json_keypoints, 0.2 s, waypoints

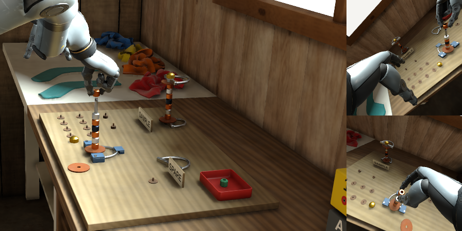R 520 45 201, -5 34 -94, 99 -7 -8, 6, tips 16 30 123, 25 59 125, 6 45 64, -14 43 56. L 441 300 240, -1 0 -100, -99 16 1, 96, tips 17 13 122, 29 -106 123, 6 -107 125, -18 -107 121. Base. Camera 116 -1359 630, 39 87 -32, 92 -39 7
{"right": {"points": [526.1, 4.6, 313.8, 506.8, 45.8, 202.0, 532.4, 43.9, 199.8], "thumb": [16.2, 29.9, 123.2], "index": [24.6, 59.1, 124.5], "middle": [5.6, 45.3, 63.7], "ring": [-13.5, 42.7, 56.4]}, "left": {"points": [442.3, 300.2, 360.1, 383.9, 309.7, 240.7, 498.4, 290.9, 239.6], "thumb": [16.9, 12.7, 121.9], "index": [29.1, -106.0, 123.5], "middle": [5.6, -106.9, 124.6], "ring": [-18.0, -107.0, 121.0]}, "base": [0.0, 0.0, 0.000]}

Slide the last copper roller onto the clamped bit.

{"right": {"points": [526.6, 5.1, 312.7, 510.2, 46.2, 200.7, 530.1, 44.8, 199.1], "thumb": [18.8, 40.0, 120.5], "index": [23.6, 49.4, 121.6], "middle": [5.6, 44.5, 64.2], "ring": [-13.4, 42.8, 56.3]}, "left": {"points": [442.3, 300.2, 360.1, 383.9, 309.7, 240.7, 498.4, 291.0, 239.6]}}
